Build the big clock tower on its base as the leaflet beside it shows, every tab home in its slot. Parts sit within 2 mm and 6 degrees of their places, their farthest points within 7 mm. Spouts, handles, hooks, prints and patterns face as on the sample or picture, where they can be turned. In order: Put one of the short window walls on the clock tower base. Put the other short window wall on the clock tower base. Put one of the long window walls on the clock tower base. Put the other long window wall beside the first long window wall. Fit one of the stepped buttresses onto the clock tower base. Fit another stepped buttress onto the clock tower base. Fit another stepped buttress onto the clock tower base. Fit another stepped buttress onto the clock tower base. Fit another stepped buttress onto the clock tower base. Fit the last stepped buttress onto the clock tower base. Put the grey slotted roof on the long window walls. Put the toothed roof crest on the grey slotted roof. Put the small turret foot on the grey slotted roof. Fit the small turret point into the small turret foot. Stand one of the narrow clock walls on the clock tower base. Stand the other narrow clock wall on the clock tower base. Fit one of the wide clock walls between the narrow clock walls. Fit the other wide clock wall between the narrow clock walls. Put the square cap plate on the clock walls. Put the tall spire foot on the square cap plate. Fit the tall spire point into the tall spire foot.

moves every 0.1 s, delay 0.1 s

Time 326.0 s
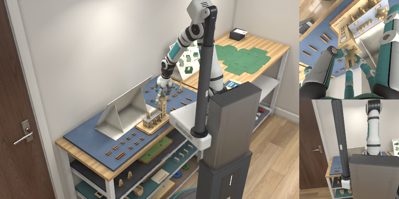C536 R514819701486598513424481562014t500486646i609465633m509513647r491513647l392465634e562677643

R501491499l496499496
R502482500l497499497
R502472500l497499497
R502466500t500502500m499498500r502498500
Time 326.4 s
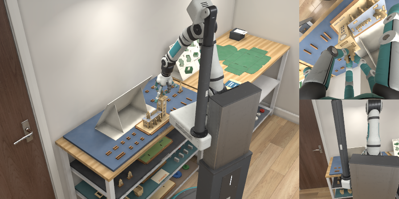C536 R514814701486598513424481562014t500485647i609465633m509513647r491512647l391465633e564676641

R500465504501500501500t500505500m497496500r503495500
R497468511501500502500t500505500m497496500r503495499
R493473524502500503500t500505500m497495500r504494499
R490480535502501503500t500505500m496495500r505494502
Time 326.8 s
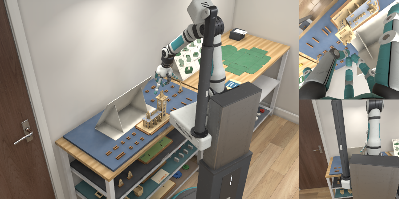C536 R513799705484598514424478562006t500490647i609465633m507509647r493508647l390464632e571674633

R488488541502501503500t500505500m495494502
R487494543503500503500t500504498m494494499r506494497
R487499543503500504500t500515490i502499498m489487488r513484489l500500499
R487505541503500504500t500519487i497501502m485483485r516481487l504501504
